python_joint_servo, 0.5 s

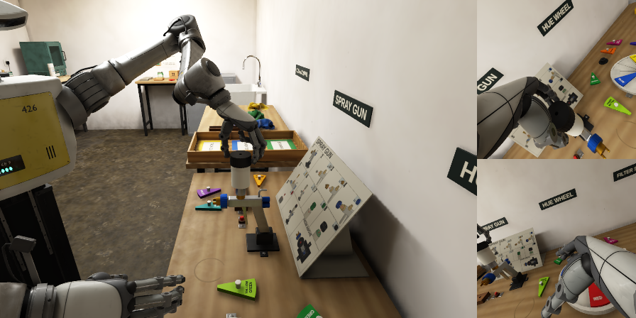R joints 37 52 -41 98 -87 28 -150, 616 -60 200, -8 84 -54, 97 18 13, 104, tips 9 -10 133, 25 112 135, 6 113 135, -11 113 131. L joints 120 83 -125 131 61 -55 91, 601 309 304, 0 -1 -100, -99 -17 0, 66, tips 12 -10 134, 25 -92 136, 7 -92 135, -11 -43 71. Torso joints 707. Base. Camera 938 -295 596, -45 80 -40, 87 49 -1
right.servo_j([0.653, 0.900, -0.718, 1.716, -1.517, 0.480, -2.612])
right.gripper.move(0.104)
right.move_thumb(0.009, -0.010, 0.133)
right.move_index(0.025, 0.112, 0.135)
right.move_middle(0.006, 0.113, 0.135)
right.move_ring(-0.011, 0.113, 0.131)
left.servo_j([2.095, 1.453, -2.177, 2.289, 1.064, -0.953, 1.582])
left.gripper.move(0.066)
left.move_thumb(0.012, -0.010, 0.134)
left.move_index(0.025, -0.092, 0.136)
left.move_middle(0.007, -0.092, 0.135)
left.move_ring(-0.011, -0.043, 0.071)
torso.move(0.707)
base.move(0.000, 0.000, 0.000)

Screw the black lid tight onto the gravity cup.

right.servo_j([0.652, 0.900, -0.718, 1.717, -1.517, 0.479, -2.613])
right.move_middle(0.007, 0.113, 0.135)
left.servo_j([2.117, 1.117, -2.104, 2.123, 1.538, -1.521, 2.527])
left.gripper.move(0.063)
left.move_thumb(0.012, -0.013, 0.134)
left.move_index(0.025, -0.090, 0.136)
left.move_middle(0.007, -0.089, 0.135)
